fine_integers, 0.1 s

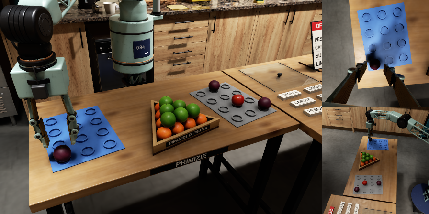R 870 -708 96, 0 2 -100, 37 93 2, 67. Base. Camera 1545 -789 591, -70 47 -53, 55 84 2
86980,-70848,9588,-5961,-30788,-258,6721,0,0,0

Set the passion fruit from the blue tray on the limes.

87219,-71137,9098,-5991,-30832,-7,6721,11,22,2
